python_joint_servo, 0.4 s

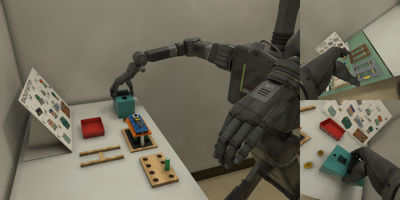R joints 109 101 -116 95 85 -45 2, 376 -591 94, 0 0 -100, 99 -11 0, 85, tips 15 0 125, 21 101 126, 4 99 126, -13 99 122, -28 97 106. L joints 88 62 -49 118 77 -102 48, 417 281 340, 0 0 -100, -100 0 0, 96, tips 15 12 123, 21 -106 124, 4 -106 125, -13 -107 122, -28 -104 102. Torso joints 353. Base. Camera 751 561 627, -38 -82 -42, -91 42 0
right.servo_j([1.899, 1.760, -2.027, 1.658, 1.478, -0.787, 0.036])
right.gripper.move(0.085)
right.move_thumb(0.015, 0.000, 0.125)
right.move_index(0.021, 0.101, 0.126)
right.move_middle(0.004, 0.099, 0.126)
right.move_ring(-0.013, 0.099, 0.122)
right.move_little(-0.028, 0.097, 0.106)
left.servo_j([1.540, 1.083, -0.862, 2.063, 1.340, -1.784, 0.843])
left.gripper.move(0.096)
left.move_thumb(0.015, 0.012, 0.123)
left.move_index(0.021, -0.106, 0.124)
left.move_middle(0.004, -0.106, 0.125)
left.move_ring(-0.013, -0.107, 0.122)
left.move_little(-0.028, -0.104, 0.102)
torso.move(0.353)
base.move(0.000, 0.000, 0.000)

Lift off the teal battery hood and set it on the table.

right.servo_j([1.896, 1.758, -2.032, 1.658, 1.475, -0.782, 0.040])
right.gripper.move(0.072)
